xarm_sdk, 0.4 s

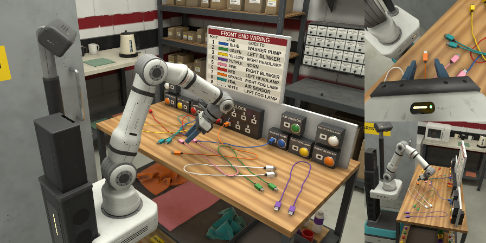R 411 -23 87, -47 48 -75, 71 71 1, 48. Base. Camera -522 -926 748, 64 65 -41, 71 -70 0
arm.set_servo_cartesian([410.7, -23.4, 86.7, 179.5, -41.8, 135.2])
arm.set_gripper_position(369)
base.move(0.0, 0.0, 0.0)

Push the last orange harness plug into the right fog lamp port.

arm.set_servo_cartesian([403.9, -19.1, 54.1, 179.5, -41.8, 136.7])
